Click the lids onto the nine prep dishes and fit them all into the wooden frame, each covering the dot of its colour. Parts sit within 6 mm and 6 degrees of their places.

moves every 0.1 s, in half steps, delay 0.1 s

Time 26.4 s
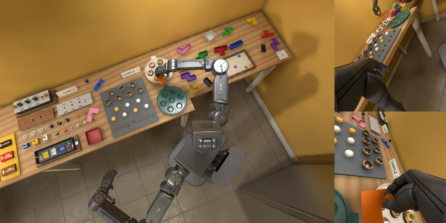C574 R474804401500600500405500532007t511529605i517549605m503549605r493527556l484528553e571756387 L402805223500600500485500401081t513510603i518411604m503410605r489410602l476412586e458771163

B469470489
B475476491
B481481493
B487488495
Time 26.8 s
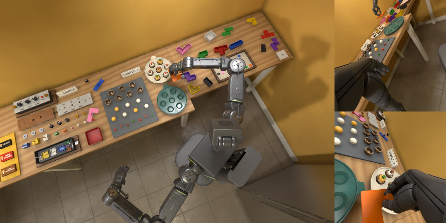C574 R497804405500600500406500535007t511529605i517549605m503549605r493527556l484528553e593756388 L419804229500600500482500402081t513510603i518411604m503410605r489410602l476412586e473771168

R499498498 B493494498
B498495499
B503490498
B507480496
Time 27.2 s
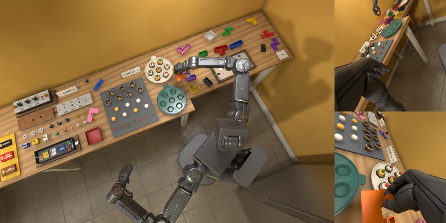C574 R503804406500600500407500536007t511529605i517549605m503549605r493527556l484528553e599756388 L424805231500600500481500402081t513510603i518411604m503410605r489410602l476412586e477771169

B511469494
B513459491
B516451489
B518444488
